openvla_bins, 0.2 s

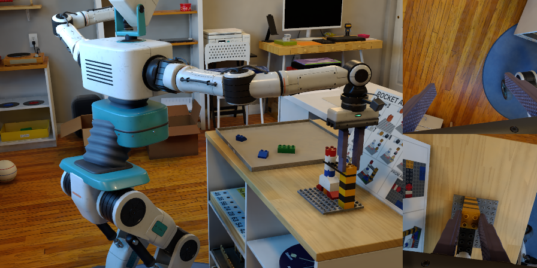R 405 88 1312, 2 95 31, -96 10 -25, 31. L -340 -315 2246, 3 95 32, 67 22 -71, 128. Base. Camera 640, -3 -95 -32

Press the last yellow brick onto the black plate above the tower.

128 130 128 128 128 128 0 128 128 128 128 128 128 255 128 128 128
